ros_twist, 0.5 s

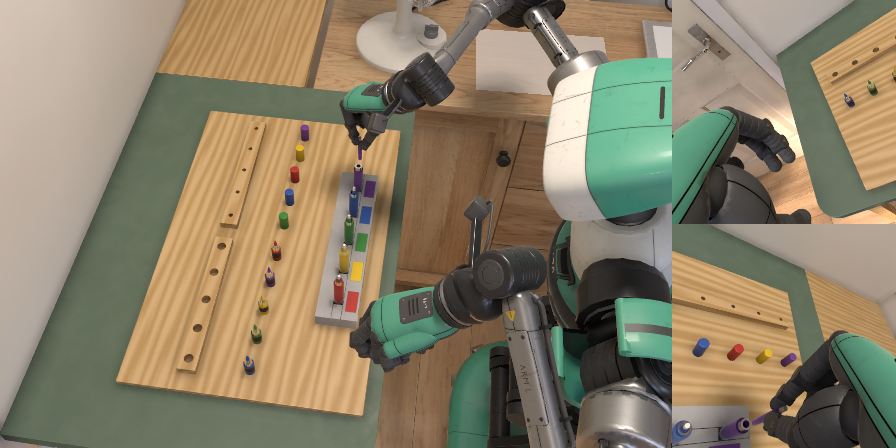R 487 -201 165, 4 -2 -100, 87 -49 4, 0, tips 16 36 125, 17 53 126, 6 45 66, -10 41 59, -22 41 54. L 381 249 279, 0 -1 -100, -99 -15 1, 42, tips 15 -18 124, 23 -75 125, 6 -75 125, -10 -40 66, -21 -39 59. Base. Camera 387 698 1121, 9 -59 -80, -99 -15 0

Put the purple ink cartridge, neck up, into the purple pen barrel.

right_twist: {linear: {x: 0.001, y: 0.002, z: -0.022}, angular: {x: -0.03, y: -0.04, z: -0.02}}
right_gripper: {position: 0.000}
right_thumb: {thumb_x: 0.000, thumb_y: 0.000, thumb_z: 0.000}
right_index: {index_x: 0.000, index_y: 0.000, index_z: 0.000}
right_middle: {middle_x: 0.000, middle_y: 0.000, middle_z: 0.000}
right_ring: {ring_x: 0.000, ring_y: 0.000, ring_z: 0.000}
right_little: {little_x: 0.000, little_y: 0.000, little_z: 0.000}
left_twist: {linear: {x: 0.000, y: 0.000, z: 0.000}, angular: {x: 0.00, y: 0.00, z: 0.00}}
left_gripper: {position: 0.042}
left_thumb: {thumb_x: 0.000, thumb_y: 0.000, thumb_z: 0.000}
left_index: {index_x: 0.000, index_y: 0.000, index_z: 0.000}
left_middle: {middle_x: 0.000, middle_y: 0.000, middle_z: 0.000}
left_ring: {ring_x: 0.000, ring_y: 0.000, ring_z: 0.000}
left_little: {little_x: 0.000, little_y: 0.000, little_z: 0.000}
cmd_vel: {linear: {x: 0.000, y: 0.000}, angular: {z: 0.000}}
